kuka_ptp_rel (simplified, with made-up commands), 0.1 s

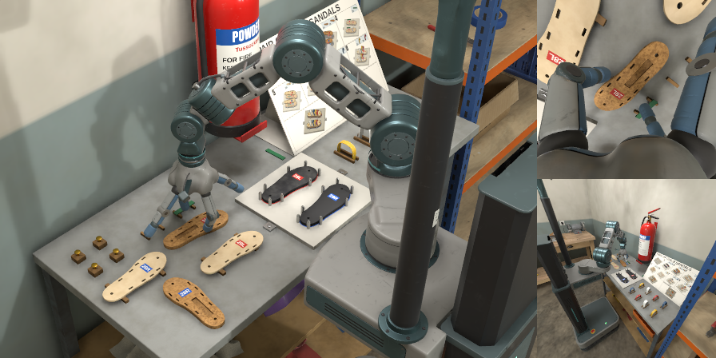R joints 48 -83 43 93 -1 44 45, 521 127 49, 0 1 -100, 99 -17 0, 70, tips 0 -44 158, 124 0 138, 0 44 158, -124 0 138. Torso joints 592. Base. Camera -504 1022 1263, 52 -58 -63, -74 -67 0

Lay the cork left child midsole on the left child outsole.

PTP_REL {A1 -0.08, A2 -0.15, A3 0.79, A4 0.21, A5 0.35, A6 -1.05, A7 -0.52}
GRIP(69.4)
